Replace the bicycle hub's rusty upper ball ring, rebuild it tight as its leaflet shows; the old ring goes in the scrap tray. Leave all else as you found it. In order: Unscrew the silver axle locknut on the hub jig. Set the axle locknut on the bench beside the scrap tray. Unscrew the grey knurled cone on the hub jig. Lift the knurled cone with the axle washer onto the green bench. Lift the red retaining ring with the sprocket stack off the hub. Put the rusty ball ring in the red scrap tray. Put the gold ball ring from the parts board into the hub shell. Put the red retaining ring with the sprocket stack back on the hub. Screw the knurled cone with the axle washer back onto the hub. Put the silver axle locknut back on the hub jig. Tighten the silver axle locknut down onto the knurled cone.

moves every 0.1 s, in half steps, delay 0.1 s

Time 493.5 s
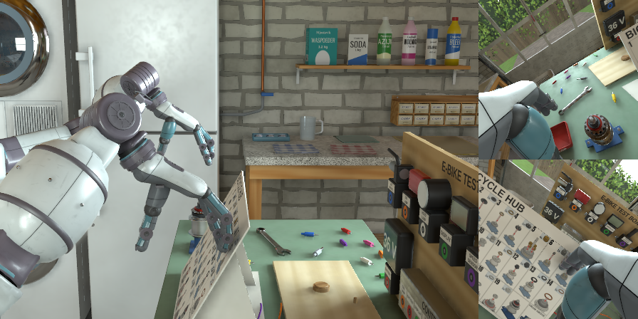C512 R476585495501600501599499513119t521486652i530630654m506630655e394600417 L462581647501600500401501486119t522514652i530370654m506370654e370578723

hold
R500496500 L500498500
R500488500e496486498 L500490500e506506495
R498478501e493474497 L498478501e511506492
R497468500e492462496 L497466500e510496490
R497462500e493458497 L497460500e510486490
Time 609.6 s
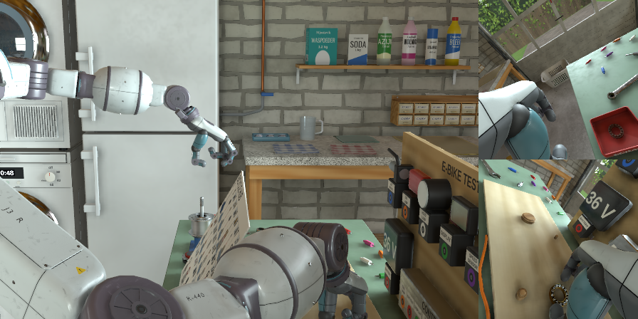C512 R553638508500600500570500571028t524525634i525591635m508554593e470580395 L481598702500600500402500478028t524475633i524408635m509445592e349526662

Ri500501501
hold
hold
R499498498
R499496498t500503499i500498500
R499496498t500505500i500495500
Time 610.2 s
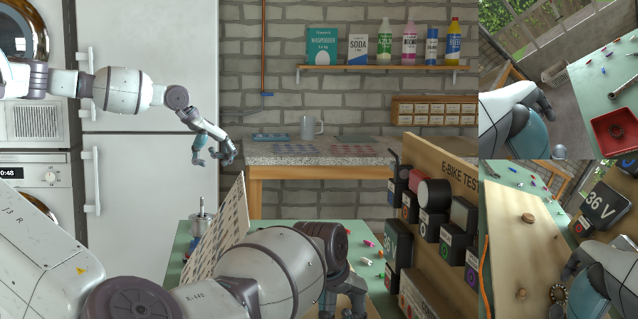C512 R553638508500600500570500571028t524525634i525592636m508554593e470580395 L481598702500600500402500478028t524475633i524408635m509445592e349526662

Rt500505500i500496500
Ri501495500
Rt500502500i501495500
Rt500502500i501495500
Rt500502500i500495500
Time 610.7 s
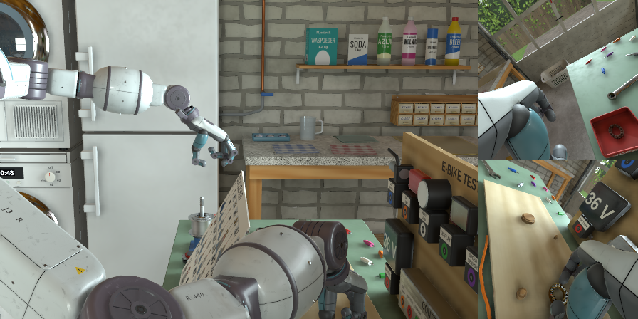C512 R553638508500600500570500571017t524531634i526583636m508554593e470580394 L481598702500600500402500478028t524475633i524408635m509445592e349526662

Rt500498500i500499500
Rt500501499i500498499m500500499
Rt501503498i501496498m500499496
Rt500502499i500497499
R500500500t500504499i501495499m501500496
Ri501494498m501500496
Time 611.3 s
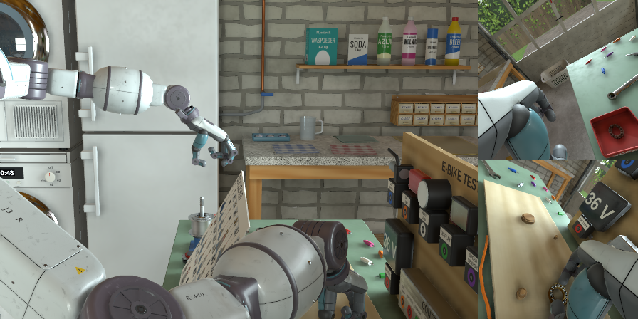C512 R553637508500600500570500571016t524531633i526582635m508553589e470580394 L481598702500600500402500478028t524475633i524408635m509445592e349526662

Rt500505498i501493498m500500496
Rt500506498m500500496
R500496500
R500480500t500507497i501492497m500500497
R503458500m500500497
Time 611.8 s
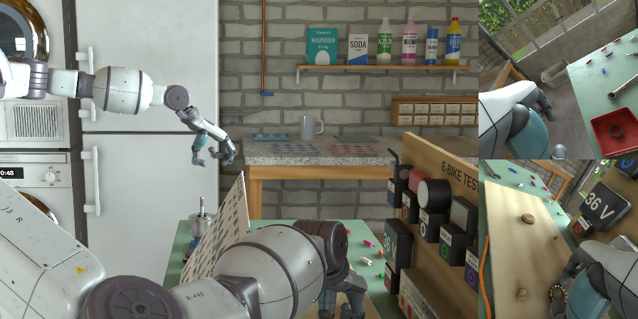C512 R553637508500600500570500571016t524531634i526582636m509554584e470580394 L481598702500600500402500478028t524475633i524408635m509445592e349526662

R503432500
R503414500m500501498
R503398500
R504388502m500501498
R504384502
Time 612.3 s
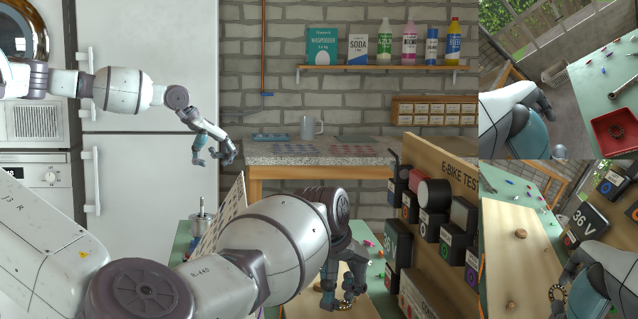C512 R553619508500600500570500571017t524532634i526582636m509555580e473572392 L481598702500600500402500478028t524475633i524408635m509445592e349526662

R504384499e521456502
R504384499
R502386503
R497386512
R489390525
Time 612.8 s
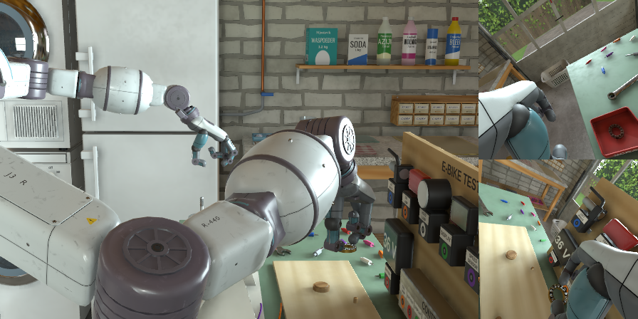C512 R554587508500600500570500571017t524532634i526582636m509555579e480558393 L481598702500600500402500478028t524475633i524408635m509445592e349526662

R479398542
R469408559
R458426575
R451444585e527482564
R445462591
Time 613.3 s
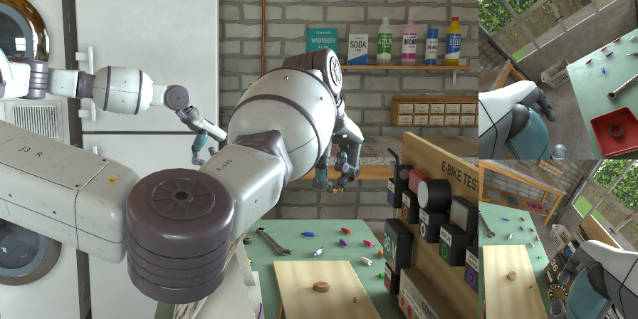C512 R547565520500600500570500571017t524532634i526582636m509555579e486549401 L481598702500600500402500478028t524475633i524408635m509445592e349526662

R443476595
R442484597
R438494599500498500500
R438498599e513502579
R438498599e510502582
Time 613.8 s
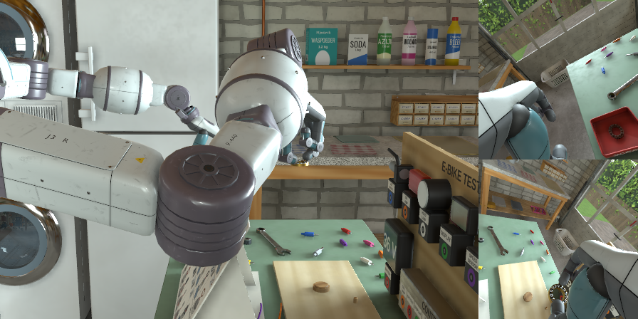C512 R532559544500600500570500572017t524532634i526582636m509555579e491546420 L481598702500600500402500478028t524475633i524408635m509445592e349526662

R440500598e507500584
R440498598e505496585
R438502599502498499500e502496588
R438500599e498496590
R441498599e494492591
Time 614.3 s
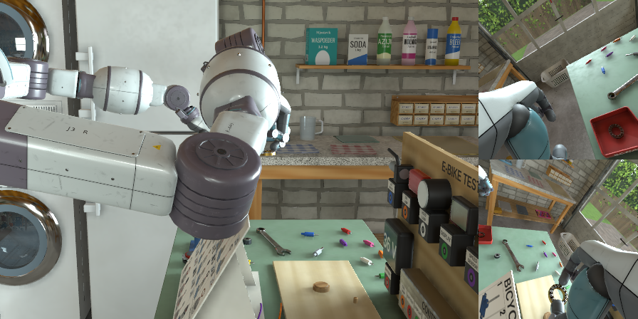C512 R515559572500600500569500573017t524532634i526582636m509555579e493546447 L481598702500600500402500478028t524475633i524408635m509445592e349526662

R440500598e491492593
R438500599e488490593
R438498599e484490593
R438500599e483478589 L500500500
R440500598502498499500e489442580
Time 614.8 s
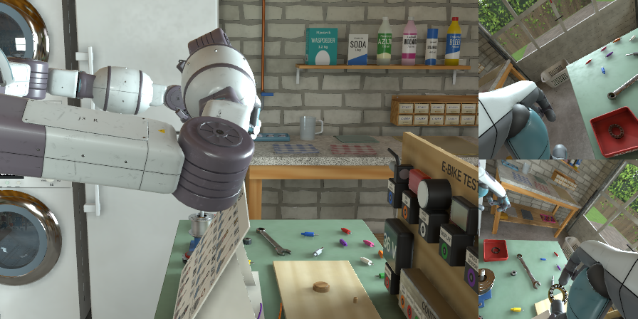C512 R499559597500600500569500573017t524532634i526582636m509555579e489542471 L481598702500600500402500478028t524475633i524408635m509445592e349526662

R439504596e490410571
R440510595e486398569
R442530591e480406568
R450554581e475434565
R459574567e475484555
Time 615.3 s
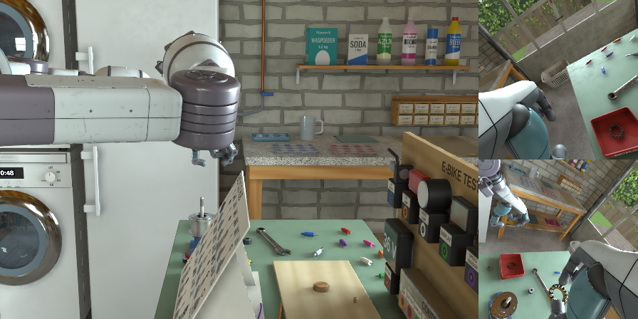C512 R485562619500600499568500573017t524532634i526582636m509555579e486523486 L481598702500600500402500478028t524475633i524408635m509445592e349526662

R470590551503498500500
R479608532
R488608518e486576515
R495600506e489576505
R498586501e493562500
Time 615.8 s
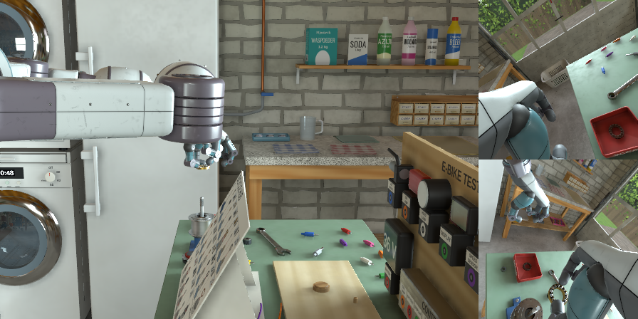C512 R477585632500600499568500574017t524532634i526582636m509555579e480529497 L481598702500600500402500478028t524475633i524408635m509445592e349526662

R500562500
R499542498
R500520500
hold
hold
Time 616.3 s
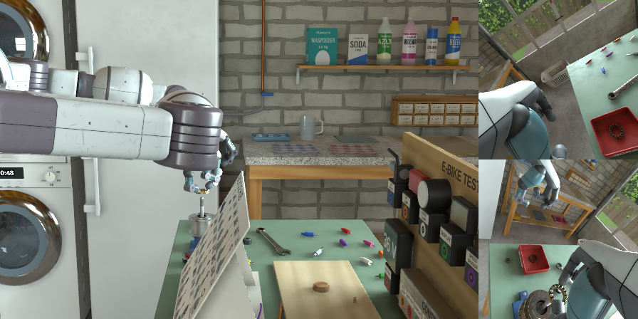C512 R477600632500600500568500574017t524532634i526582636m509555579e479539497 L481598702500600500402500478028t524475633i524408635m509445592e349526662

R496510498
R492520496
R495532496
R499540498
R500546500
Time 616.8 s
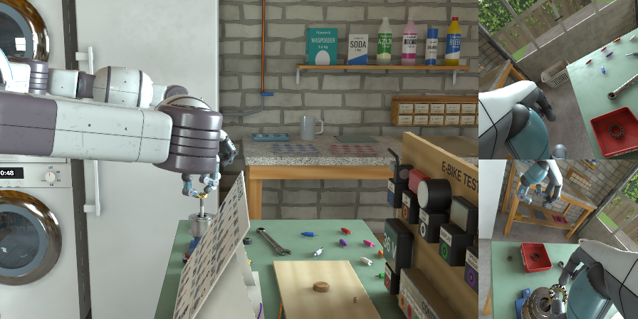C512 R476603631500600500568500574017t524532634i526582636m509555579e478541497 L481598702500600500402500478028t524475633i524408635m509445592e349526662

R498544501e489544498
R500538500e488552497
R499532498e489546495
R500518500500500500500e494524499
Re497510500
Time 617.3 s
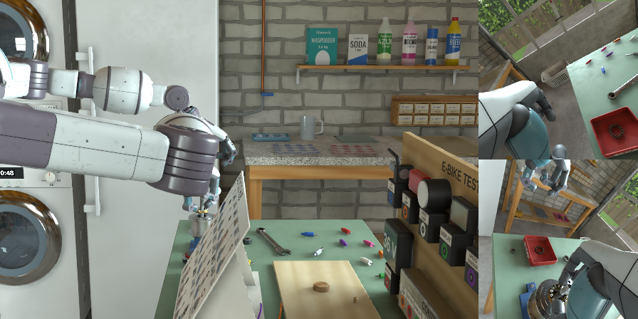C512 R476614631500600500568500574017t524532634i526582636m509555579e476551497 L481598702500600500402500478028t524475633i524408635m509445592e349526662

R500500500
hold
hold
R501502502
R501506502500498500500
R501506502500488500500
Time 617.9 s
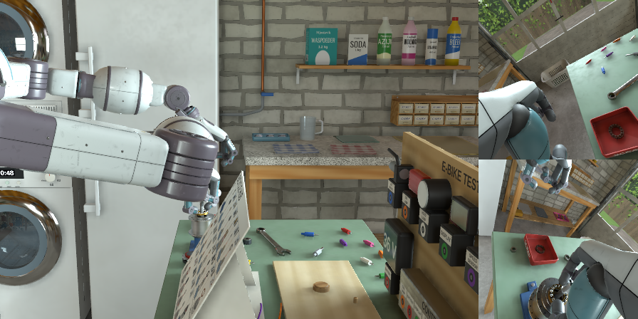C512 R476615631500600500568500574017t524532634i526582636m509555579e476552497 L481598702500600500402500478028t524475633i524408635m509445592e349526662

R500506503500480500500
R500504503500480500500
R498504501500486500500
R497502500500498500500
R496502498500508500500m500501500
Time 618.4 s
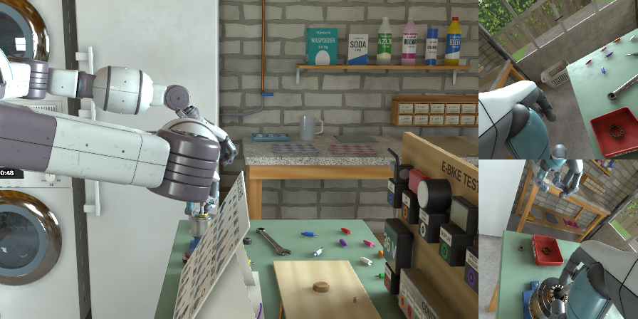C512 R476616632500600500558500581017t524532634i526582636m509555579e477551495 L481598702500600500402500478028t524475633i524408635m509445592e349526662

R498502497500516500500
R498502497500524500500
R500502497499528498500i502491496
R502500499499528498500
R503500500499522498500
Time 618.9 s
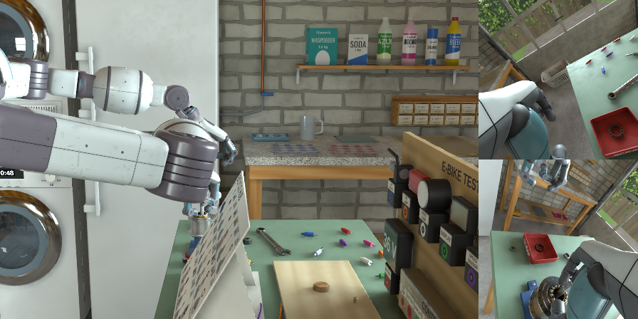C512 R476616631500600500571500570017t524532634i526582636m509556578e476552497 L481598702500600500402500478028t524475633i524408635m509445592e349526662

R501500502500514500500
R502500503500502500500
R502500503499492498500
R502500503499484498500
R501500502500478500500e506504488
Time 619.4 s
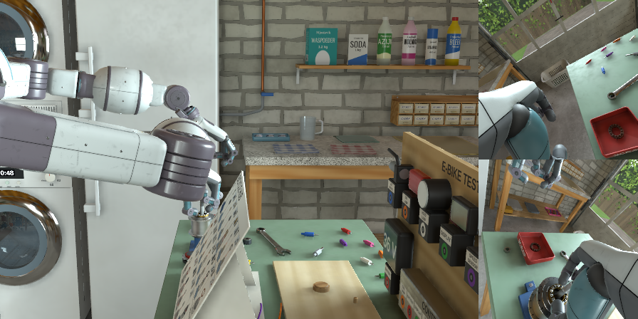C512 R477616631500600500574500567017t524532634i526582636m509556578e474552499 L481598702500600500402500478028t524475633i524408635m509445592e349526662

R500500500500484500500
R497500500
R497500500
hold
hold
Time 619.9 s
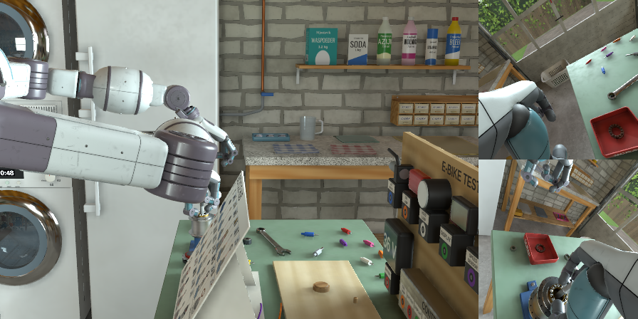C512 R476616631500600500568500574017t524532634i526582636m509556578e475552497 L481598702500600500402500478028t524475633i524408635m509445592e349526662

hold
R497500500
R496500501
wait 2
Rt500503499i500496499
Rt499500500i500499500
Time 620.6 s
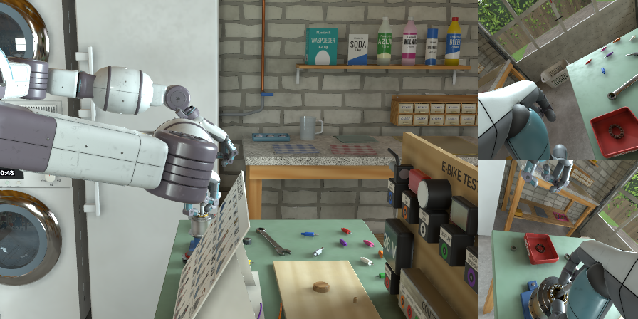C512 R476616631500600500568500573017t524532634i526582636m509556579e475552497 L481598702500600500402500478028t524475633i524408635m509445592e349526662

Rt500499500i500501500
hold
R500500500t500498500i500502500
R500498500t500498500i500502500
R500488500t500495500i499505500m500500501
R498472501500500500500i499506499m500501505
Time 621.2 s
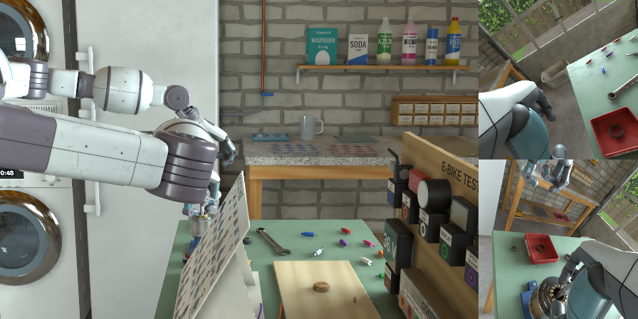C512 R476616631500600500568500574020t524530634i526584636m509556579e475552497 L481598702500600500402500478028t524475633i524408635m509445592e349526662

R500450500t500498499i499504499m500498510
R500432500m500498513
R502412499m500499508
R502398499e513450501
R504388495m500500501e513446498
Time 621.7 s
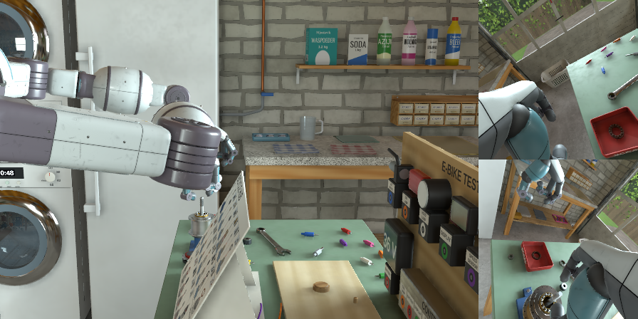C512 R476602631500600500568499574025t524526633i525590635m509554592e478545497 L481598702500600500402500478028t524475633i524408635m509445592e349526662

R503388490e515422494
R504386482e519400486
R506388471e521388478
R506398456498502501500e523396464
R508402443498506501500e522416452 L499498496
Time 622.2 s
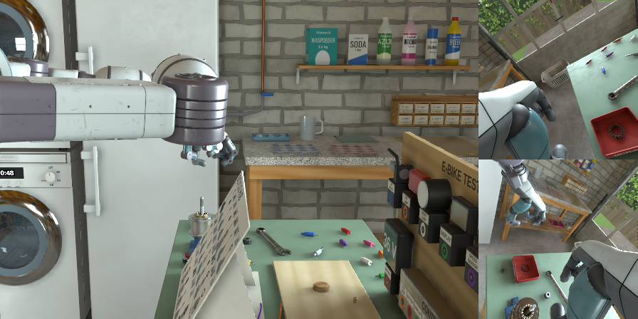C512 R476574628501600500568499574025t524526633i525590635m509554593e482524494 L481598702500600500402500478028t524475633i524408635m509445592e349526662

R509420424498508501500e523420436 L498494477
R512436410498510501500e524420421 L496488454
R514460396498510501500e526442410 L493484426500502500500
R512478387500510503500 L491482405
R513492385500510503500 L491480393500502500500
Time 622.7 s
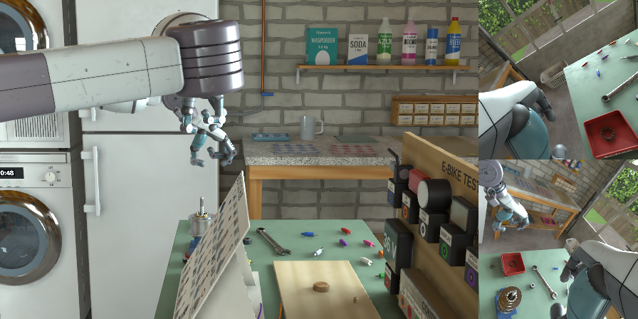C512 R479554605501600500573499568025t524526633i525590635m509554593e490503471 L480596691501600500402501479028t524475633i524408635m509445593e344523662

R516498385498510501500 L491480388
R516502385498510501500 L490482387498504501500
R514502386497510502500 L490486387
R513504385497510502500e511518399 L491492385
R513502385498512501500e506524399 L491494385498502501500
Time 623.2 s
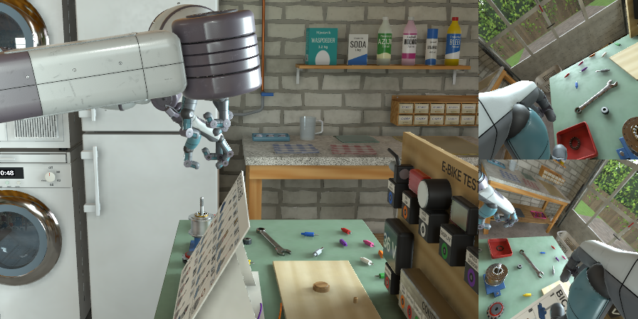C512 R483553576500600501579499561025t524526633i525590635m509554593e494503444 L478592662501600501402501481028t524475633i524408635m509445593e338519661

R514506383498512501500 L491498385498504501500
R516500385498510501500 L491498385
R514502386497510502500 L488502385
R512502387497510502500 L488502385498502501500
R513504385497510500500 L490502387500504500500
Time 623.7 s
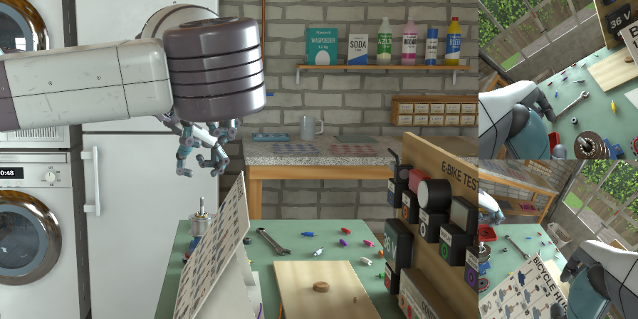C512 R486553549500600501584499555025t524526633i525590635m509554593e494506422 L476591635501600500402501482028t524475633i524408635m509445593e340520661

R513504385497510500500 L491508388
R514504383498510501500 L492532397500504503500
R514502386498512501500 L492560414
R514502386498512501500 L495588442
R513500389498510501500e446502391 L497600465500502500500e529532496
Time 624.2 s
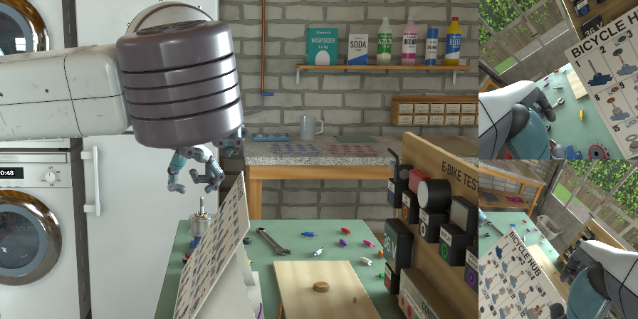C512 R490554520501600501588499547025t524526633i525590635m509554593e486508392 L473598608500600501401500485028t524475633i524408635m509445593e348527662

R513500395498510501500e441502395 L499600486
R511500403498508501500e442504409 L499586496499502498500
R507502421498506501500 L499568498
R506500444498506501500 L498544501
R504500472 L501522502
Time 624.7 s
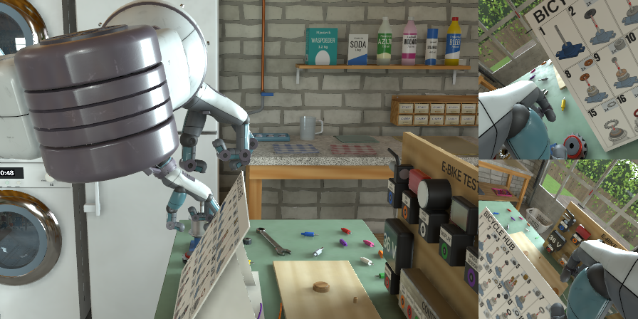C512 R493554494500600501592499540025t524526633i525590635m509554593e472510367 L473620603500600500401500486028t524475633i524408635m509445593e354535662

hold
hold
R501500502
L500502500
L500518500
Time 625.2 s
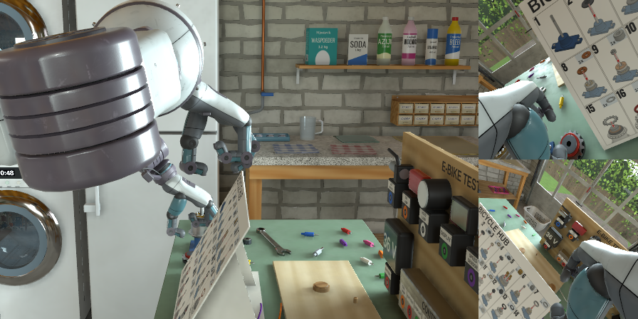C512 R493554491500600500592500538025t524526633i525590635m509554593e469510364 L473623604500600500401500486028t524475633i524408635m509445593e354536661

R499500498 L500536500
L500546500
L501546502
L501538502
L498528501
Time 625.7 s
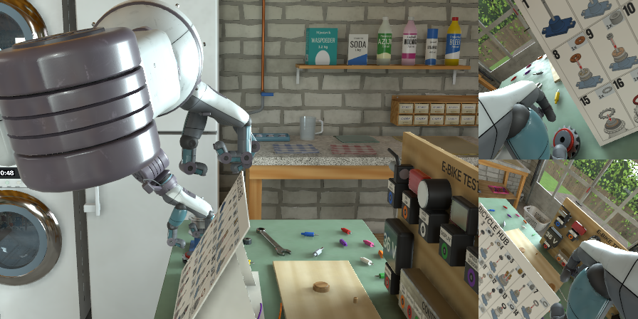C512 R493554490500600500592500538025t524526633i525590635m509554593e469510364 L474633604500600500401500486028t524475633i524408635m509445593e356540661

L499514498
Lt500498500i500501500
Lt500495500i500505500
L500500500500502500500
Lt500501500i500505500
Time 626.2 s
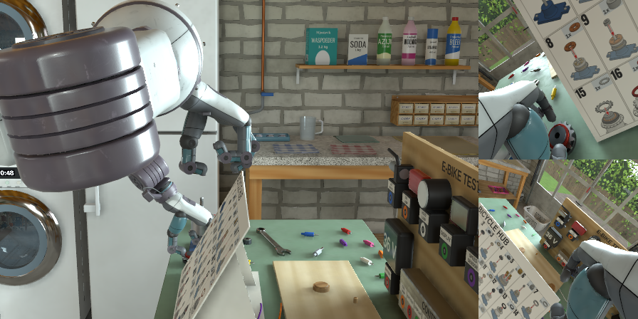C512 R493554490500600500592500538025t524526633i525590635m509554593e469510364 L473635604500600500401500486026t524474633i525410635m509445593e356541661

L501500502500500500500t500502500i500505500
hold
Li500505500
Li500500501
Lt501496499i501503499m500500499
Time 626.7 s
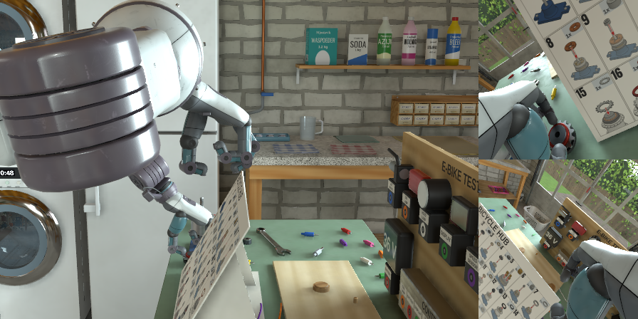C512 R493554490500600500592500538025t524526633i525590635m509554593e469510364 L474635604500600500401500487022t524474633i526417635m509445593e356541661

Lt501490498i501508497m500501496
Lt501485496i502513494
Lt501485495i503516493m500500496
Lt501484494i503517492m500500496
Lm500500496
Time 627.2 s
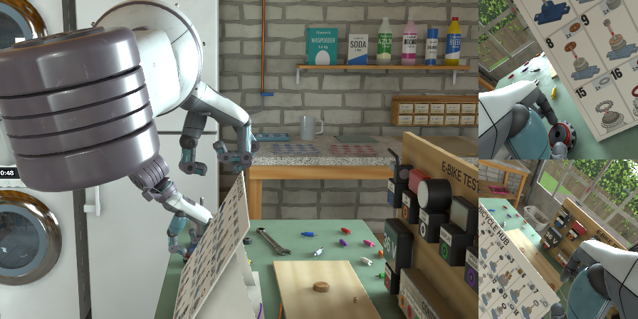C512 R493554490500600500592500538025t524526633i525590635m509554593e469510364 L473635604500600500401500487020t525472634i525416636m509446588e356541661

Lm500500496
Lm500500496
L500498500
L500480500m500500497
L500456500500498500500
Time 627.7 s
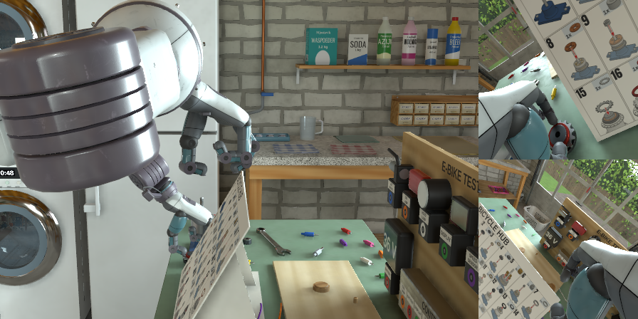C512 R493554490500600500592500538025t524526633i525590635m509554593e469510364 L473635604500600500401500487020t525472634i525416636m509446582e356541661

L501426502500494500500m500499498
L501408502500492500500
L501396504500492500500
R500500500 L501394509501492502500
L503392518501492502500
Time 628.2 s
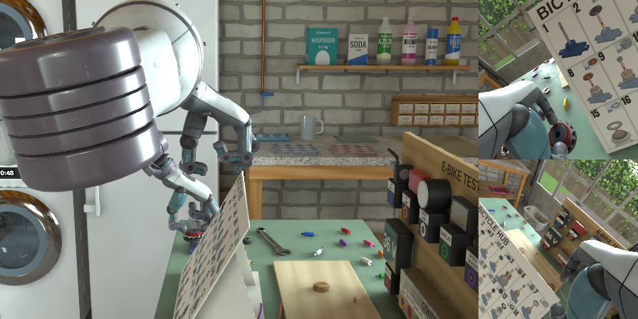C512 R493554490500600500592500538025t524526633i525590635m509554593e469510364 L473617604501600500402501482020t525471635i525416636m509445579e353534662

L504394526500492500500
L506402543500490500500
L509418560500490500500
L511448581500492500500
L512482595500492500500
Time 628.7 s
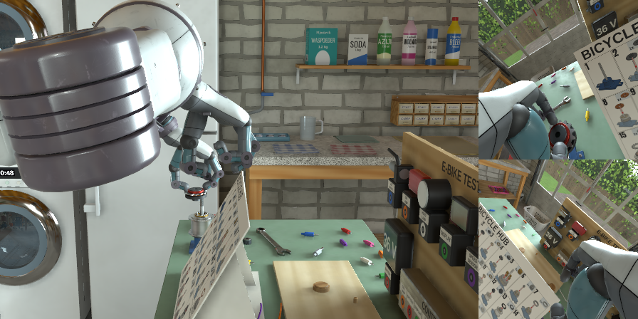C512 R493554490500600500592500538025t524526633i525590635m509554593e469510364 L475590615501600500404501473020t525471635i525416636m509445579e346524662

L512512588500492500500
L509526570500492500500
L505534538
L502530516
L500518500
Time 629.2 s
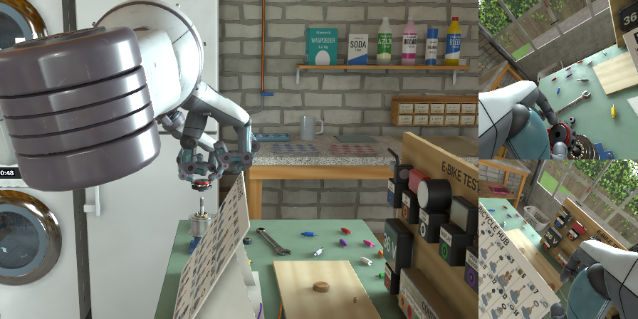C512 R493554491500600500592500538025t524526633i525590635m509554593e469510364 L477595633500600500405500468021t525471635i525416636m509445579e343523662

hold
hold
hold
L498500501
L498502501t499484493i503517493m500499499
